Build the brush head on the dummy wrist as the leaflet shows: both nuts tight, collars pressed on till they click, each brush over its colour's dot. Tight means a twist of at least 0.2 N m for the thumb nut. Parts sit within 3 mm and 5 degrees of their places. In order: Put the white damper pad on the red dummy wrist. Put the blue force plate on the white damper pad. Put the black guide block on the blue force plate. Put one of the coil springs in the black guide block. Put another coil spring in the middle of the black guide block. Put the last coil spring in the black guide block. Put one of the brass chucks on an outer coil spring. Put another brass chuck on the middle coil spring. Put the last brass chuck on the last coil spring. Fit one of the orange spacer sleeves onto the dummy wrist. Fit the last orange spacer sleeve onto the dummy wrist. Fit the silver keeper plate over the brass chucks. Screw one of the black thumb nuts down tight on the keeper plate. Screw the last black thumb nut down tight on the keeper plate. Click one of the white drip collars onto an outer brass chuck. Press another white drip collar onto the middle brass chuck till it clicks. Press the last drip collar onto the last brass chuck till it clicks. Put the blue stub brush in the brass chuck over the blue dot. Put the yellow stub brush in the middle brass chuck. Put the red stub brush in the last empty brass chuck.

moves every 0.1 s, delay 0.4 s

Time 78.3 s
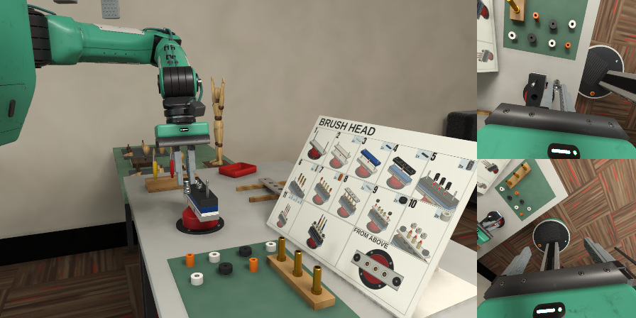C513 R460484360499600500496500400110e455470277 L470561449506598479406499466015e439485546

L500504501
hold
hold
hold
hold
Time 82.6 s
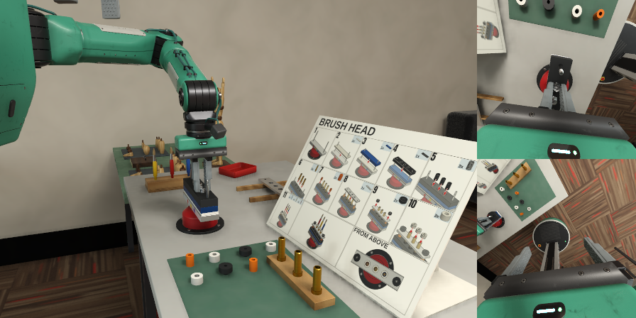C513 R460484360499600500496500400110e455470278 L477571462499600500406499466029e443486543

hold
L499488499
L501475497
L509466489e509483492
L517466480
L526476470
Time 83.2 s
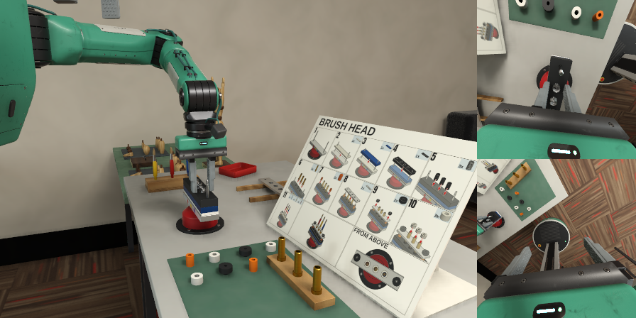C513 R460484360499600500496500400110e455470277 L477571461499600499406499466029e443485543

L532490463
L535500461
L534506461
L534511462e531506458
L533513463e528508457
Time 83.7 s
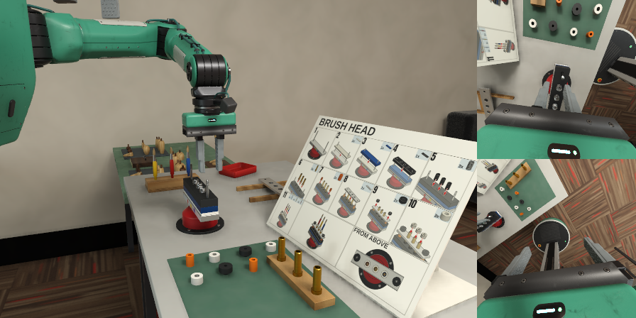C513 R459484360499600500496500400110e455470278 L486556452499600499406499466029e453479533

L533516463e526512456
L532520464e522515456
L530524467500500499500
L525527472
L516526483
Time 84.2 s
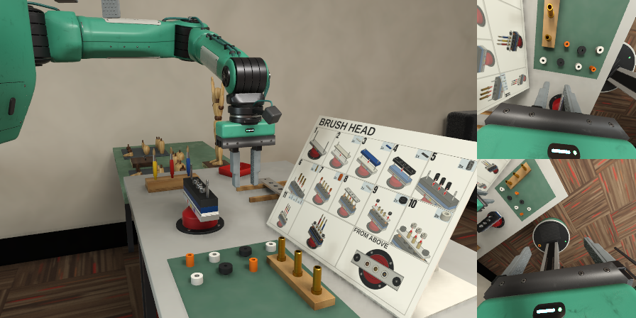C513 R460484360499600500496500400110e455469277 L505561432499600500406498466029e470483511

L507521493
L502513499
hold
L500501501
hold
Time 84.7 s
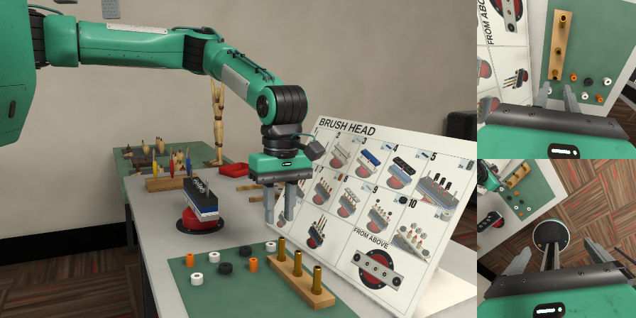C513 R460484360499600500496500400110e455470278 L519574418499600500406499465029e476491495

hold
hold
hold
hold
hold
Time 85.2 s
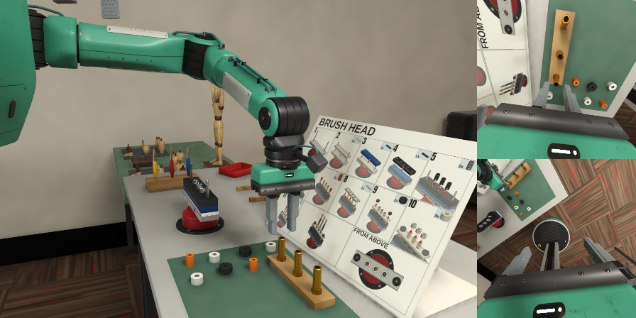C513 R460484360499600500496500400110e455470278 L519577418499600500406499466029e476492495

L499499501
hold
L499499501
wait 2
L499507501
L498515501
L498519501
L499517501e501507494
L499514500e501506494
L499510500
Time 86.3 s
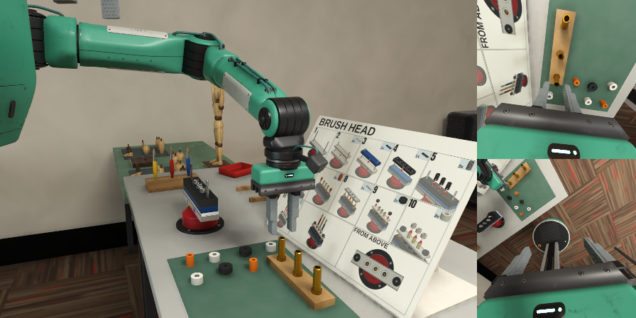C513 R460484360499600500496500400110e455470278 L519579418499600500406499466029e476494495

hold
hold
L499499500500500500471
hold
hold
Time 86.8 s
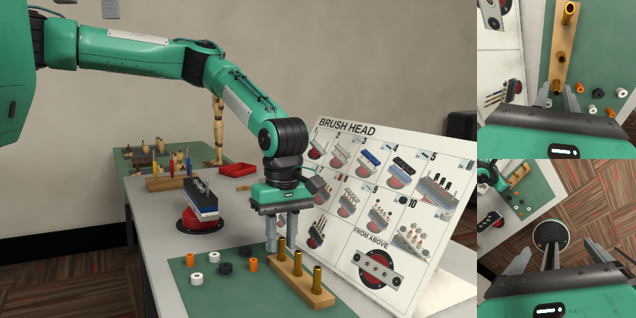C513 R460484360499600500496500400110e455470278 L519587418499600500406499466029e476497493

hold
hold
hold
L499489501
L498477502
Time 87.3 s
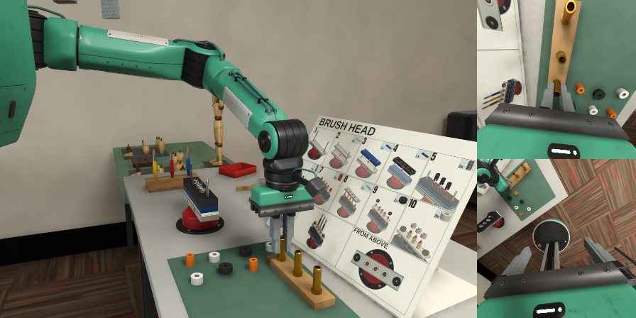C513 R460484360499600500496500400110e455470278 L519587418499600500406499466013e476497493

L493468509498500499500
L486466518497500499500
L479469527496500499500e486482539
L474472533495500499500e481484544
L471477537495500499500e476487547
L471480538496500499500
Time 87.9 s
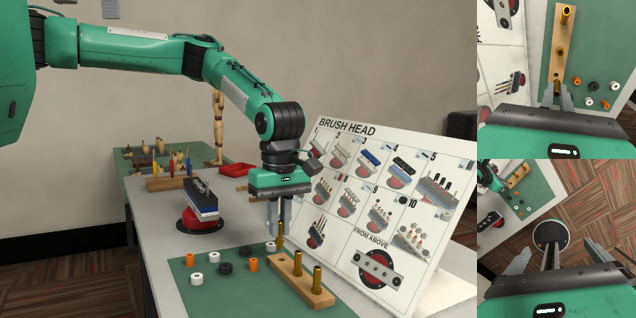C513 R460484360499600500496500400110e455470278 L517578420500600498406500466013e475493497

L470482538496500499500
L470482538496500499500
L470484539496500499500
L470485539496500499500
L470485539495500499500
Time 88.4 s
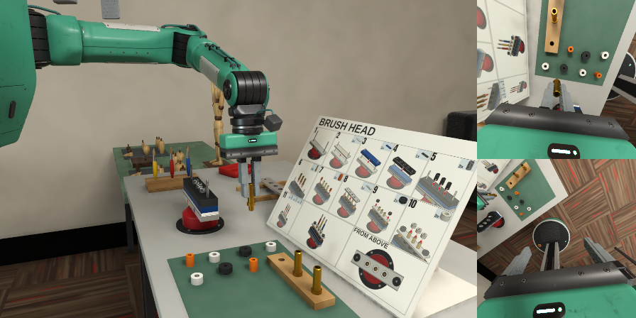C513 R460484360499600500496500400110e455470278 L501564440504599489406500465013e459484526

L469485539495500499500e449497537
L469487539496500499500e447496533
L469491539496500499500
L470497538496500499500
L473503534497500499500
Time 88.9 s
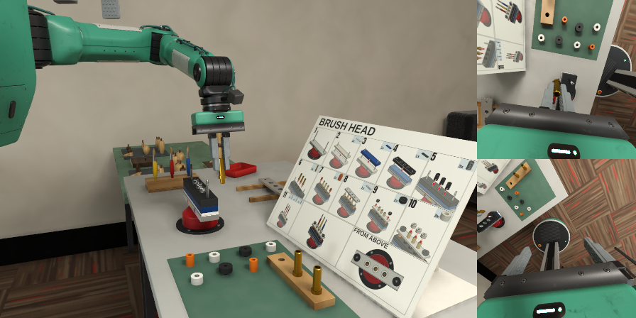C513 R460484360499600500496500400110e455470278 L487556459506598481406499465013e440483545

L482511522498500500500
L491515510498500500500
L497511502
L499504500
hold
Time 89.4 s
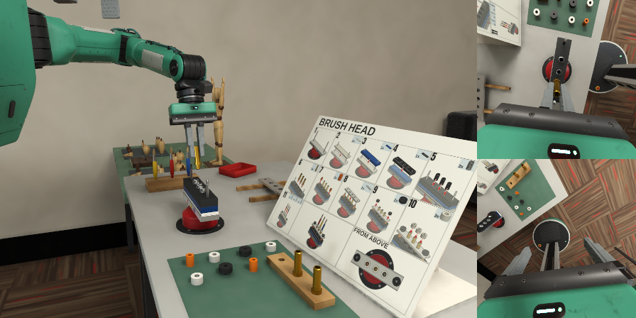C513 R459484360499600500496500400110e455470278 L471555478509596474406499465013e406484561

hold
L499499499
hold
hold
hold
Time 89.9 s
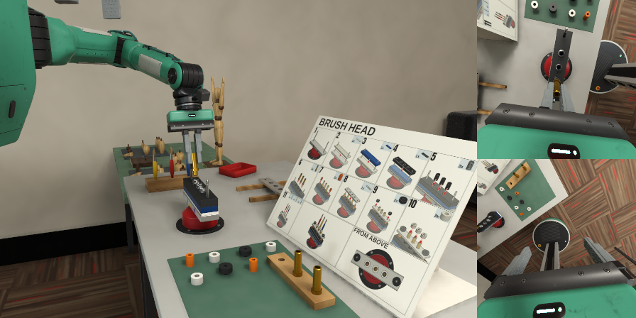C513 R460484360499600500496500400110e455470278 L470559479509596473406499465013e405485561

hold
hold
hold
L499499498
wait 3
L498502499
L498504499
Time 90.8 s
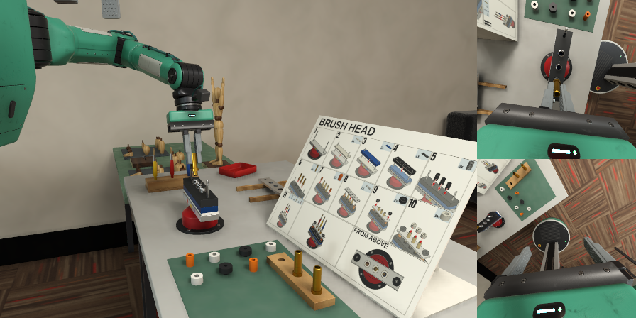C513 R460484360499600500496500400110e455470278 L470559479509596473406499465013e405485561

L498504499
L499503499
L499502500
L498501501
L498500501
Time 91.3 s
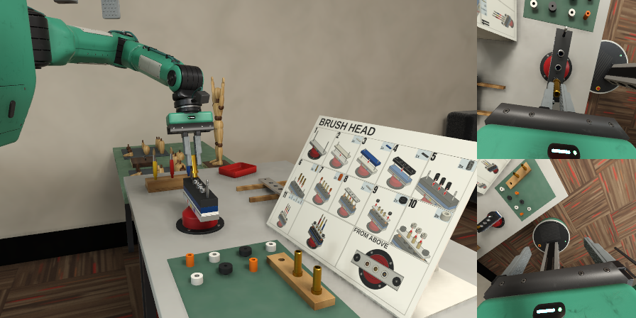C513 R460484360499600500496500400110e455470278 L470560479509596473406499465013e405485561

L498500501501500500500
L499500499505500501500
L500500497509500503500
L501500495512500504500
L501500495512500504500
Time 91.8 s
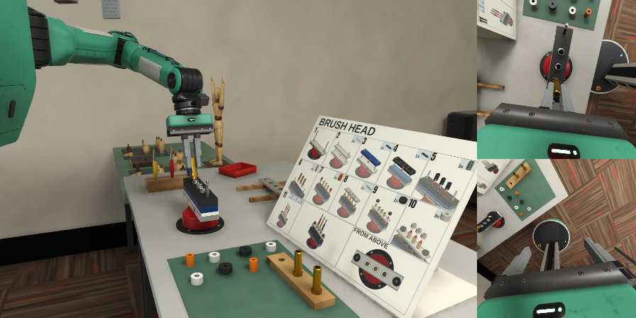C513 R460484360499600500496500400110e455470278 L470562479509596473406499465013e405485561

L500499497508500502500
hold
L498499499
hold
hold
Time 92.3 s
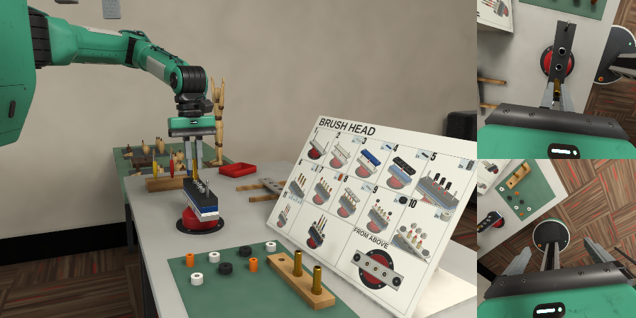C513 R460484360499600500496500400110e455470278 L471562478503600490406499465013e417485557

hold
L500499499
hold
hold
L499502499502500501500e510496496
